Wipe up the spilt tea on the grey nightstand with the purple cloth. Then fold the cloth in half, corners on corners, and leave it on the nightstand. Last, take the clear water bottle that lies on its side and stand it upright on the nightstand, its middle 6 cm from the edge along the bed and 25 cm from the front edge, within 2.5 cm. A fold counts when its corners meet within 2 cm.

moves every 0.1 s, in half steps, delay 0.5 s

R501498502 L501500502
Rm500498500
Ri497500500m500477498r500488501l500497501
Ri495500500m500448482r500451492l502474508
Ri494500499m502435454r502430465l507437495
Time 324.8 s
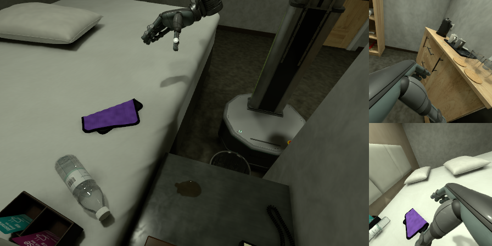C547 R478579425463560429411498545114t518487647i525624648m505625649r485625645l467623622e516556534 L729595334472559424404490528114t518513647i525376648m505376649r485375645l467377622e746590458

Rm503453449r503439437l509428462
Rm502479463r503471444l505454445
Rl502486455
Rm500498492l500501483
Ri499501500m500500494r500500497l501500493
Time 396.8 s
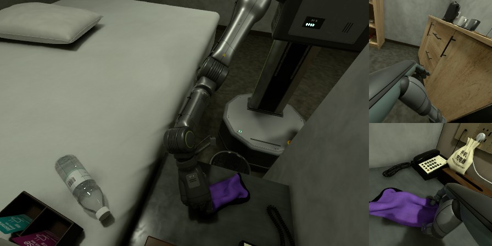C547 R524663312524597510523504403035t518522648i517598648m507552589r488548579l474547571e530601410 L729639334472559424404490528114t518513647i525376648m505376649r485375645l467377622e746634459

Ri501495500
Ri500496500
R499498503
hold
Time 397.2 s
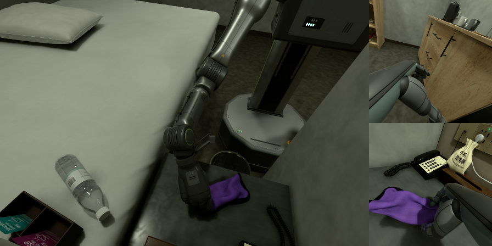C547 R523663314525597508523503403033t518522648i518594650m507552589r488548579l474547571e529603413 L729639334472559424404490528114t518513647i525376648m505376649r485375645l467377622e746634459

hold
R501498502
hold
R501492502
R501484502i500499499
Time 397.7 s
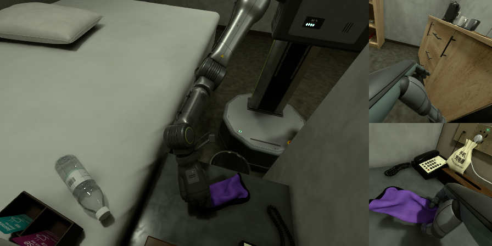C547 R523663315525597508522502403030t518522648i518588649m507552588r488548579l474547571e529604414 L729639334472559424404490528114t518513647i525376648m505376649r485375645l467377622e746634459

R499470503500502500500
R498458504500504500500i500501500
R493454504501512497500
R491454508498520494500
R486460512499530491500
R483466514498538489500
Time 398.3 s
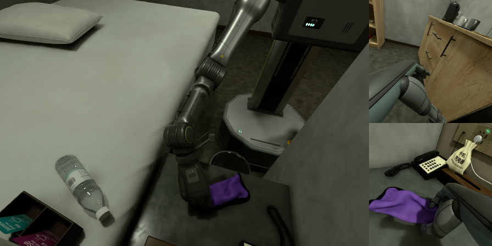C547 R523662315525597508522502403030t518522648i518588649m507552588r488548579l474547571e529605415 L729639334472559424404490528114t518513647i525376648m505376649r485375645l467377622e746634459

R480468513498542489500
R479472516498544489500
R481472515498542489500
R481474515498538489500
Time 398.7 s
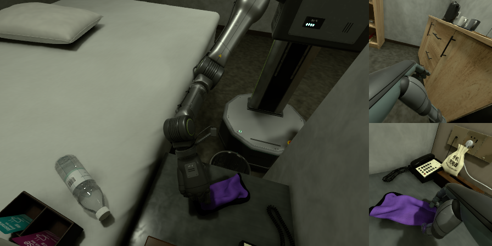C547 R522655316527596506515502401031t518522648i518589649m507552588r488548579l474547571e527605417 L729639334472559424404490528114t518513647i525376648m505376649r485375645l467377622e746634459

R484480513497530492500
R489484509498522494500
R494490506498514497500
hold
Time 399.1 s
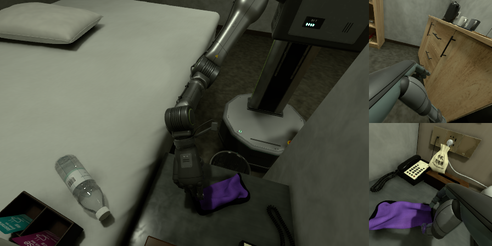C547 R519650317533595498492501400031t518522648i518589649m507552588r488548579l474547571e524609424 L729639334472559424404490528114t518513647i525376648m505376649r485375645l467377622e746634459

hold
hold
hold
hold
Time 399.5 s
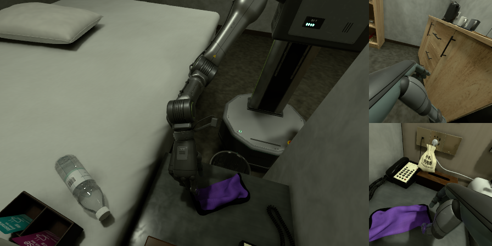C547 R517647319536593491476500403031t518522648i518589649m507552588r488548579l474547571e523612430 L729639334472559424404491528114t518513647i525376648m505376649r485375645l467377622e746634459

Rt500497500i500505501m500500504r500500501
Rt500486502i501514502m499502523r500497513l501499504
Rt500474501i502527501m498526549r498508544l501500530
Rt500471499i504525499m497564554r494550563l497527554
Rt500479497i503519497m499561536r495579549l491568548
Ri505509498m500542511r496567522l491574521
Rm500521500r503530502
